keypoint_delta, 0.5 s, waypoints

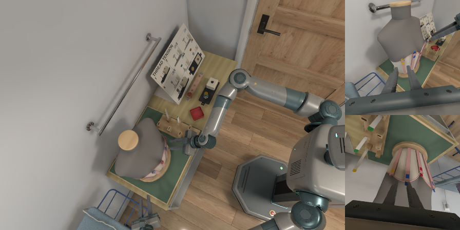R -160 1232 324, -77 63 11, -16 -2 -99, 30. L -298 1205 30, -23 60 77, 95 -4 31, 30. Base. Camera 1571, -12 92 38, 99 13 0

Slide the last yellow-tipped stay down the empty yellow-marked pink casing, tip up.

R479530683539510545511512554 L500500501500500500500499500 B500500500
